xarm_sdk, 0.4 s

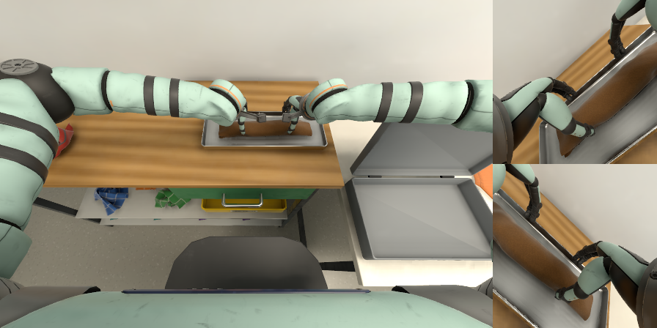R 518 -127 900, 2 14 -99, 100 7 3, 62, tips 13 2 104, 18 77 105, 3 77 105. L 516 7 900, 2 -14 -99, -100 3 -3, 63, tips 13 -2 104, 18 -77 105, 3 -77 105. Base. Head 0 55. Camera 126 -1 1355, 47 0 -88, 0 -100 0
right.set_servo_cartesian([518.0, -127.4, 899.7, 178.3, -7.9, 94.4])
right.set_gripper_position(657)
right.move_thumb(12.8, 2.1, 104.0)
right.move_index(18.0, 77.0, 105.2)
right.move_middle(3.4, 76.9, 104.8)
left.set_servo_cartesian([515.8, 7.3, 899.9, -178.4, -8.0, -92.2])
left.set_gripper_position(661)
left.move_thumb(12.7, -1.6, 104.2)
left.move_index(18.1, -77.1, 105.1)
left.move_middle(3.0, -76.8, 104.9)
base.move(0.0, 0.0, 0.0)
head.move(-0.1, 55.0)

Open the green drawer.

right.set_servo_cartesian([517.9, -126.6, 913.7, 178.4, -7.9, 94.4])
right.set_gripper_position(670)
right.move_thumb(12.8, 1.8, 104.0)
right.move_index(18.0, 76.6, 105.1)
right.move_middle(3.5, 76.8, 104.8)
left.set_servo_cartesian([515.9, 7.5, 913.6, -178.5, -8.0, -92.2])
left.set_gripper_position(664)
left.move_thumb(12.7, -2.0, 104.2)
left.move_index(18.0, -76.9, 105.0)
left.move_middle(3.1, -77.0, 105.0)
base.move(0.0, -0.1, 0.0)
head.move(-0.3, 55.0)
